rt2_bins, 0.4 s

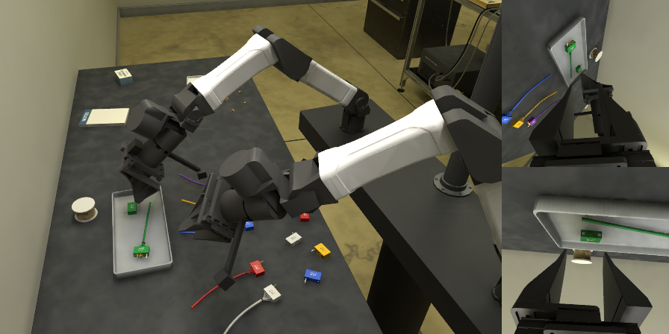R 667 -214 52, 69 -9 -71, 12 99 -1, 50. L 592 46 150, 57 -65 -51, 67 -1 74, 34. Camera 665 611 736, -25 -75 -61, -95 31 0

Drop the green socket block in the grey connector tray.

0 102 120 188 131 120 129 84 128 128 128 128 128 128 140
